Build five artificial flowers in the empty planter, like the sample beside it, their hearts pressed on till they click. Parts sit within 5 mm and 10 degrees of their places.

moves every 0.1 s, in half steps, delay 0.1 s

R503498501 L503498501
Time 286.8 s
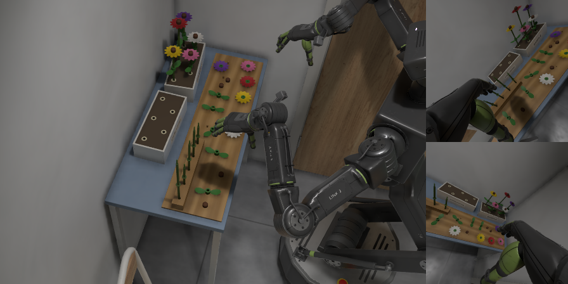C553 R587786557501600500416501555096t515488623i521606624m504606625r487607622l472604602e654749603 L536810488500600500584500446096t515512623i521394624m504394625r487393622l472396602e570797408

Rm500498500
Ri498500500m500481499r500489501l500498501
Ri496500500m500456485r500458494l502476507
Ri495500500m502444462r502436467l506446496
Rm502458456r503448447l507438468
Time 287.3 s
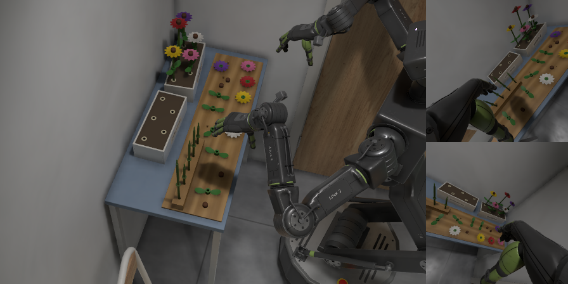C553 R587786557501600500416501555086t515488623i518605624m504573618r487578620l473590608e654749603 L536810488501600500584500446096t515512623i521394624m504394625r487393622l472396602e570797408

Ri498500500m502481468r502475456l504462454
Rl502488462
Rm500499494l500500484
Rm500500495r500501495l501500494
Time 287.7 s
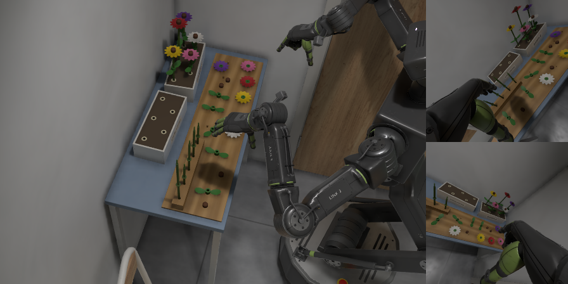C553 R587786557501600500416501555071t515488623i516605624m506543578r490539571l479539562e654749603 L536810488501600500584500446096t515512623i521394624m504394625r487393622l472396602e570797408

R503492501l500500498 L503490501
R503478501e500482500 L503476501e500482500
R504462500e500464500 L503462501e500464500
R504456500e500456500 L503456501e502456499
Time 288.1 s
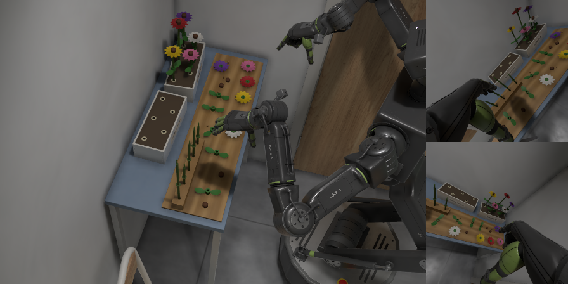C553 R587782557501600500416501555072t515488623i516605624m506543574r490540566l478539560e654748603 L536807488501600500584500446096t515512623i521394624m504394625r487393622l472396602e570795409

R504464502e498462501 L503464501e502460499
R504476502e498476501 L503476501e502474499
R503492501
hold
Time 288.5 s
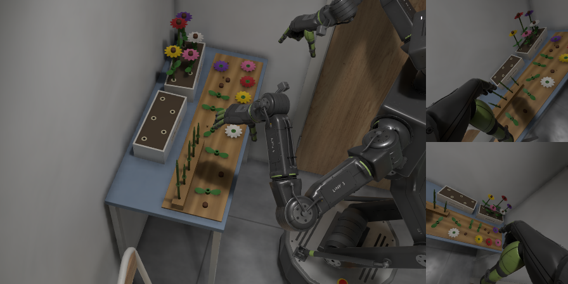C553 R587776557501600500416501555072t515488623i516605624m506543574r490540566l478539560e654740603 L536800488501600500584500446096t515512623i521394624m504394625r487393622l472396602e570787408

hold
hold
hold
B502502502
B509509509
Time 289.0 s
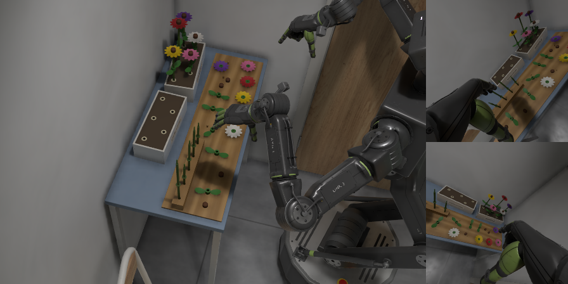C553 R587776557501600500416501555072t515488623i516605624m506543574r490540566l478539560e654740603 L536801488501600500584500446096t515512623i521394624m504394625r487393622l472396602e570787408

B518518519
B527528528
B534536535
B540542541
